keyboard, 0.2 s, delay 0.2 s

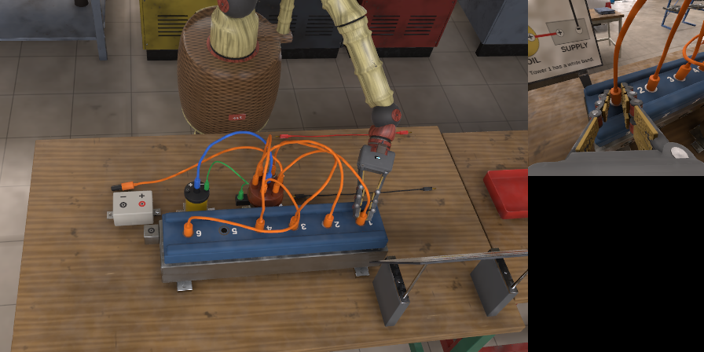R 414 1272 903, -20 51 -84, -98 -2 22, 21. Base. Camera 2262, 9 78 62, 99 -11 0

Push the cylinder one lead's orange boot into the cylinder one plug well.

> f5 x21
